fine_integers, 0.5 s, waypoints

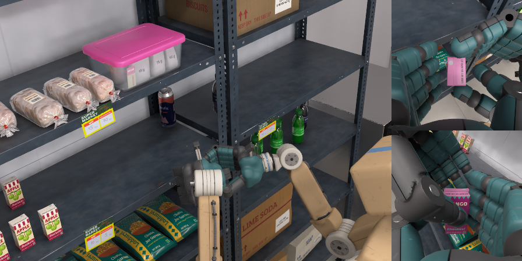R 628 73 1295, 58 80 -15, 79 -51 34, 38, tips 0 -33 179, 43 31 183, 14 31 183, -14 31 183, -43 31 183. L 632 92 1296, 65 -51 -56, -55 -83 12, 57, tips 0 42 180, 43 -41 183, 14 -41 183, -14 -41 183, -43 -41 183. Camera -362 987 2299, 64 -57 -52, -69 -72 -6
62841,7278,129461,-16983,-12806,-17539,3822,0,-3317,17942,4273,3083,18333,1425,3087,18334,-1425,3085,18333,-4273,3083,18333,63203,9186,129636,24088,-6382,12067,5677,0,4187,18001,4273,-4069,18313,1424,-4069,18313,-1424,-4069,18313,-4273,-4069,18313

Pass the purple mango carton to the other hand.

64390,6302,130802,-17617,-11100,-17631,2269,0,-1811,17539,4273,2321,18137,1424,2386,18135,-1424,2383,18134,-4273,2380,18134,61831,16276,133778,22825,-6870,13423,6464,0,4586,17973,4273,-4394,18310,1424,-4394,18310,-1424,-4394,18310,-4273,-4394,18310
